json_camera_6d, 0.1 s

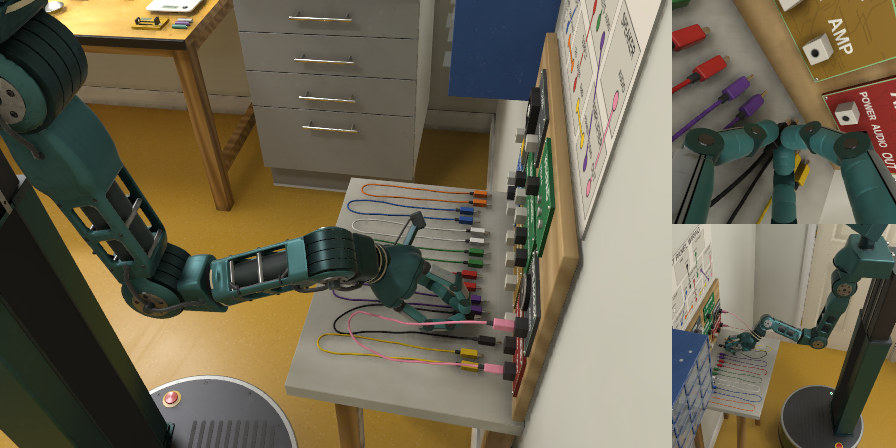R 188 129 865, 86 48 19, 4 32 -95, 6, tips 0 -14 152, 5 3 149, -11 6 152. Camera 746, -6 -72 -69
{"arm": {"position": [0.188, 0.129, 0.865], "rotation": [0.513, -0.819, -0.257, 0.036, 0.320, -0.947], "gripper": 0.006, "thumb": [0.000, -0.014, 0.152], "index": [0.005, 0.003, 0.149], "middle": [-0.011, 0.006, 0.152]}}

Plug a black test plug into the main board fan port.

{"arm": {"position": [0.185, 0.125, 0.862], "rotation": [0.512, -0.819, -0.258, 0.035, 0.320, -0.947], "gripper": 0.000, "thumb": [0.000, -0.010, 0.150], "index": [0.006, 0.003, 0.149], "middle": [-0.006, 0.003, 0.149]}}
